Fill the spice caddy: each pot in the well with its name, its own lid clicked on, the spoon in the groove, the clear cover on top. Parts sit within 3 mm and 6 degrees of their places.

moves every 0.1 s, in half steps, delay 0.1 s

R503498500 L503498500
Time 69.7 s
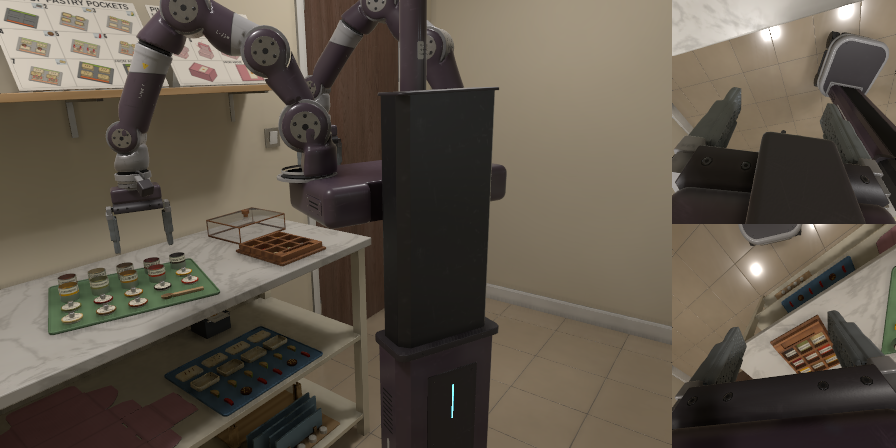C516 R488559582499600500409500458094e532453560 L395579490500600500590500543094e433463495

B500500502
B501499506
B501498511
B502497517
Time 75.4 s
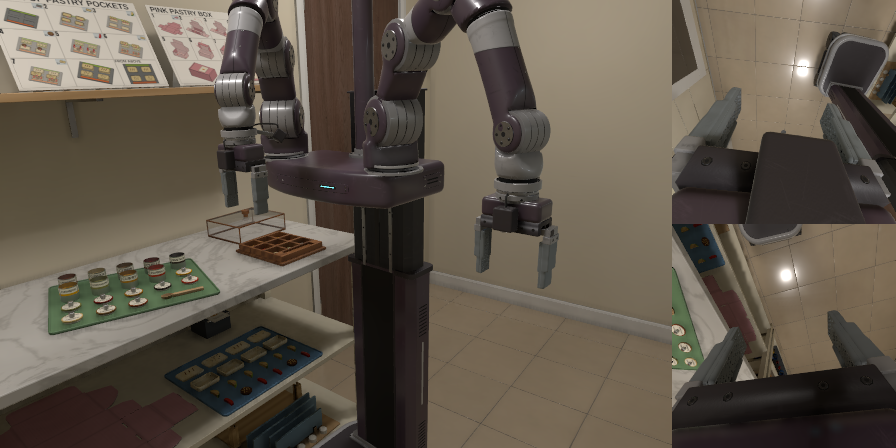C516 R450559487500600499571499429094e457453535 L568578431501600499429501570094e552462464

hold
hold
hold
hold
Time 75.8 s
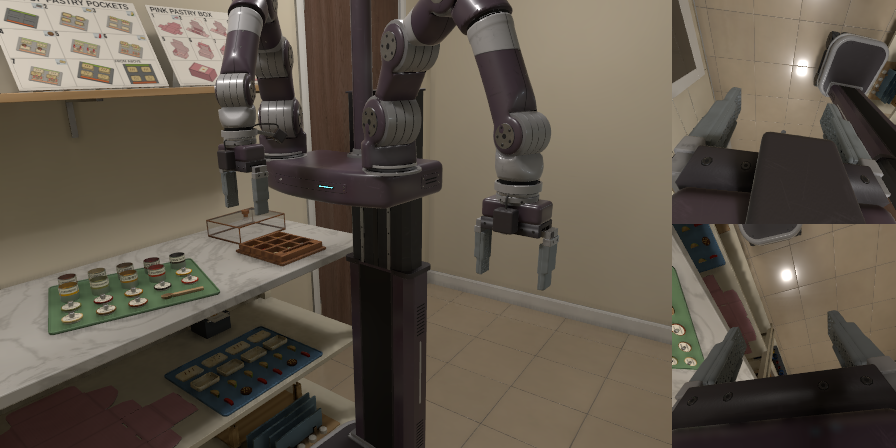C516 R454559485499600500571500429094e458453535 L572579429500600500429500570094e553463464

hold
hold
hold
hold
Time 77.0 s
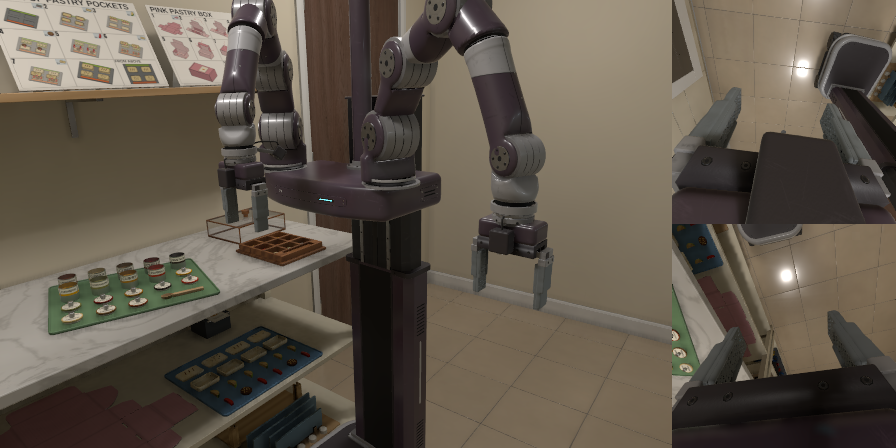C516 R452571486500600499571500429094e458465534 L570591430500600500429500570094e553475463

R499536504e500540500 L499534504e500540500
R499538504e500540500 L499536504e500540500
R500538503e500540500 L500538503e500540500
R501540501e501542499 L499540501e501542499
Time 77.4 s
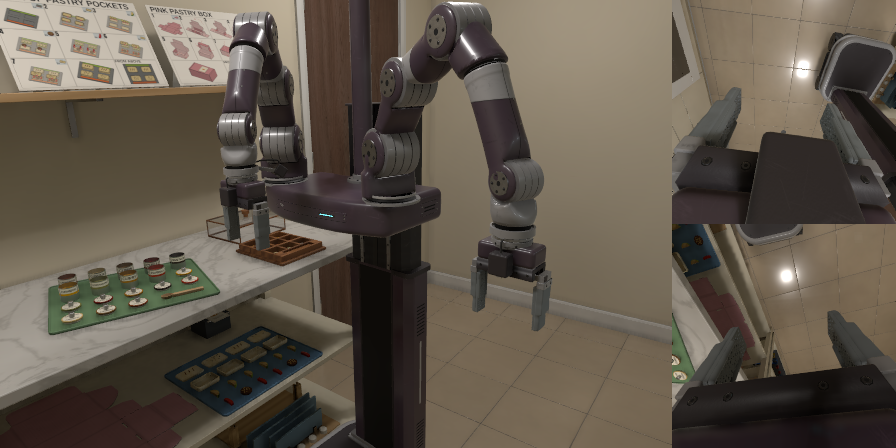C516 R452579486500600499571500429094e458474534 L570599430500600500429500570094e553484463

R499538501e500542500 L499538501e500540500
R499538501e500540500 L500538503e500540500
R500538503e500540500 L500536503e500540500
R500538503e500540500 L500536503e500540500
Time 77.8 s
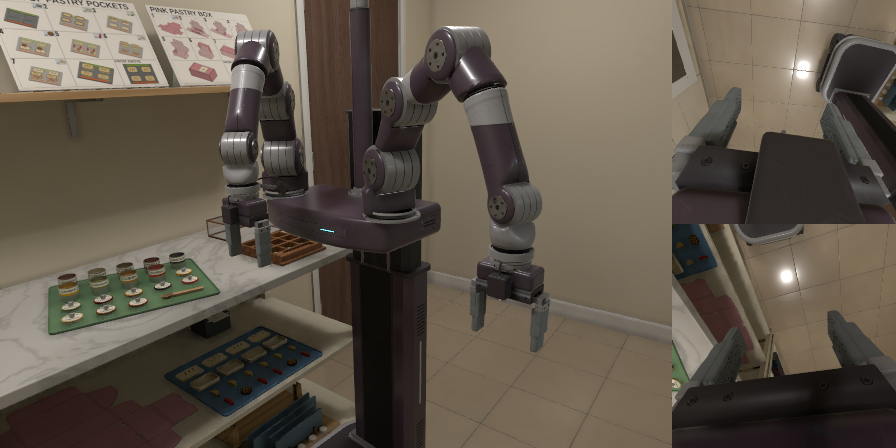C516 R452589486500600499571500429094e458483534 L570608430500600500429500570094e553493463

R500532503e501538504 L500530503e499536504
R500520503e501528507 L500518503e497526506
L499506501
hold
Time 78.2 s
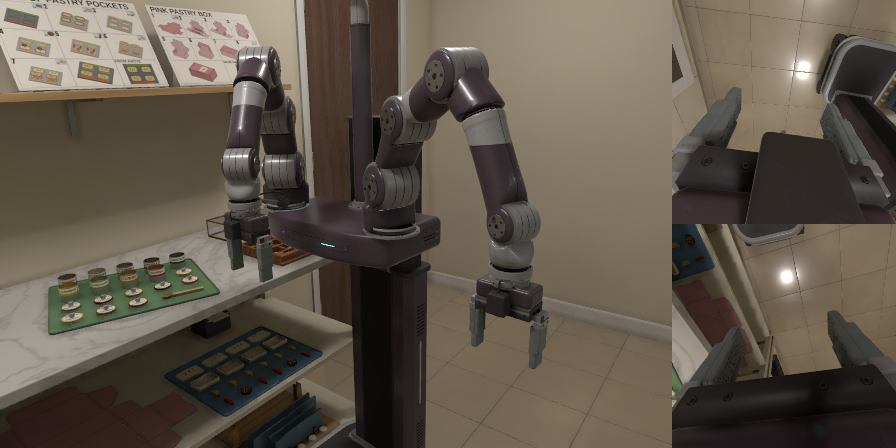C516 R452595486500600499571500429094e458489536 L570614430500600500429500570094e553498464

hold
L500500503
hold
R493500507
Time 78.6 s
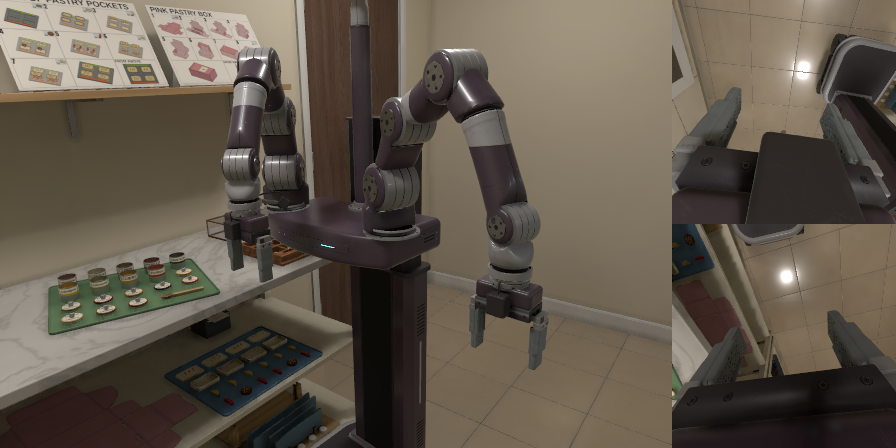C516 R452595486500600499571500429094e458489535 L570614430500600500429500570094e553498464

R475502523503498497500
R452506540504498496500
R435508554506498494500
R428510564507496493500
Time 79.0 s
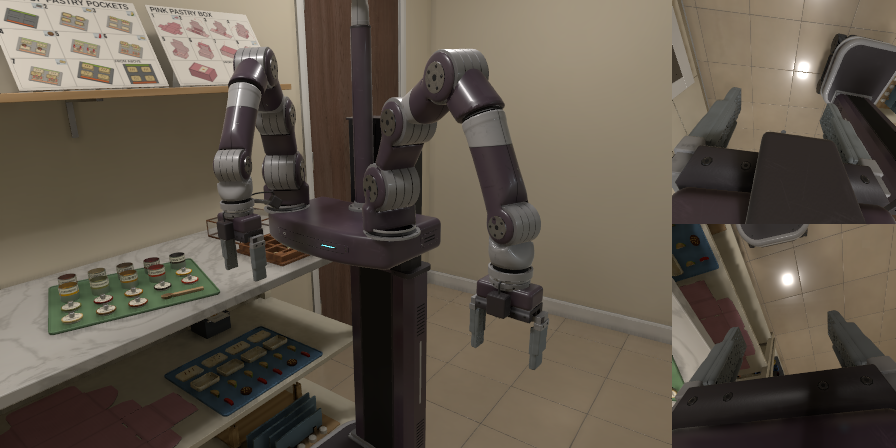C516 R445596492502600501572499430094e453488538 L570614430500600500429500570094e553498464

R424510571508496494500
R424510574508496494500
R425510575508496494500
R427510577508496494496
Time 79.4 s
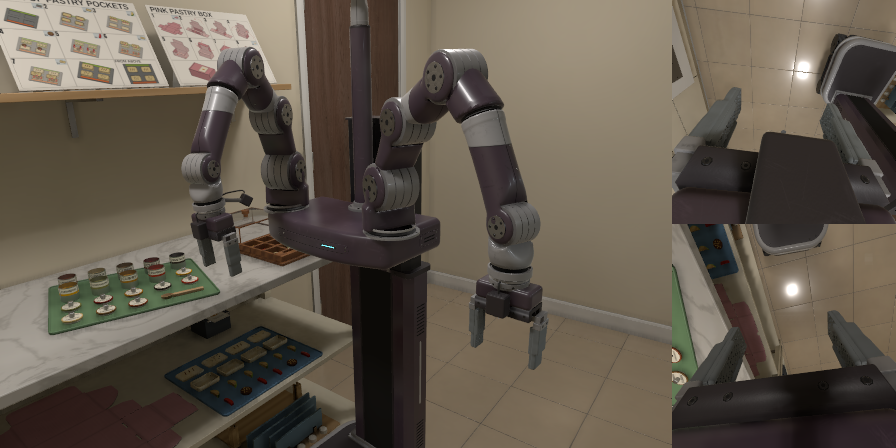C516 R428598507508599507574499433094e443488543 L570614430500600500429500570094e553498464

R427512580510496496500
R428512581510496496500
R432510582508496494500
R435512585510496496497
